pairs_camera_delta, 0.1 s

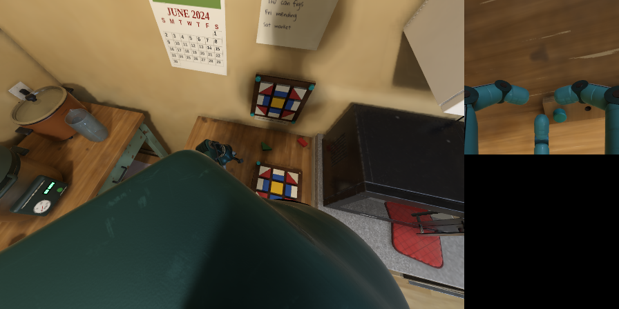R -42 50 866, 1 46 89, -83 50 -25, 34, tips 0 -25 136, 22 13 136, -22 13 137. Base. Head 54 62. Camera 846, 0 -46 -89

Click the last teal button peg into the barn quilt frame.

position x=-46 y=+6 z=+4 rotation rx=-0.3 ry=-4.2 rz=-6.8 grip=-1 index index_x=+0 index_y=+0 index_z=+0 middle middle_x=+1 middle_y=+0 middle_z=+0 | base forward=+0 left=+0 turn_left=+0.0
